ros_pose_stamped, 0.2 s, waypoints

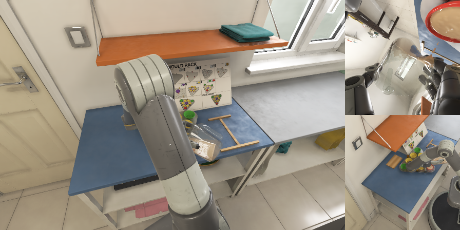R 334 -189 891, -69 -70 -19, 69 -56 -46, 106, tips 0 -64 176, 30 60 178, 0 66 178, -30 58 178. Base. Head -31 42. Camera 11 113 1419, 63 -38 -67, -52 -86 0
pose: {position: {x: 0.3336, y: -0.1885, z: 0.8905}, orientation: {x: 0.618, y: 0.459, z: -0.630, w: 0.100}}
gripper: {position: 0.1063}
thumb: {thumb_x: 0.0000, thumb_y: -0.0640, thumb_z: 0.1755}
index: {index_x: 0.0303, index_y: 0.0601, index_z: 0.1780}
middle: {middle_x: 0.0000, middle_y: 0.0655, middle_z: 0.1781}
ring: {ring_x: -0.0303, ring_y: 0.0581, ring_z: 0.1781}
base: {forward: 0.0000, left: 0.0000, turn_left: 0.000}
head: {pan: -0.542, tilt: 0.737}

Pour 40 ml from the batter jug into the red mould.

pose: {position: {x: 0.3281, y: -0.1926, z: 0.8932}, orientation: {x: 0.661, y: 0.483, z: -0.567, w: 0.098}}
gripper: {position: 0.0915}
thumb: {thumb_x: 0.0000, thumb_y: -0.0334, thumb_z: 0.1738}
index: {index_x: 0.0303, index_y: 0.0404, index_z: 0.1771}
middle: {middle_x: 0.0000, middle_y: 0.0464, middle_z: 0.1782}
ring: {ring_x: -0.0303, ring_y: 0.0395, ring_z: 0.1771}
head: {pan: -0.540, tilt: 0.737}
